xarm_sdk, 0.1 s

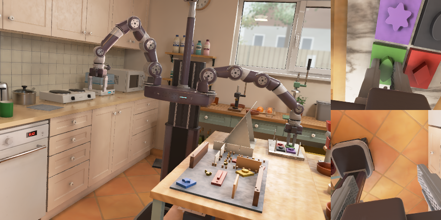R 321 -431 264, 0 0 -100, 0 -100 0, 94. L -56 723 49, 1 0 -100, 4 -100 0, 21. Base. Camera 1807 583 486, -92 -34 -18, -36 93 10
right.set_servo_cartesian([321.3, -431.3, 263.6, 179.9, 0.0, 0.0])
right.set_gripper_position(850)
left.set_servo_cartesian([-56.2, 722.7, 48.6, 179.9, -0.3, 2.6])
left.set_gripper_position(186)
base.move(0.0, 0.0, 0.0)

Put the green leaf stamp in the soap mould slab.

right.set_servo_cartesian([321.5, -431.7, 263.3, 179.9, 0.1, 0.0])
left.set_servo_cartesian([-55.4, 722.8, 46.7, 179.9, -0.4, 2.6])
left.set_gripper_position(0)
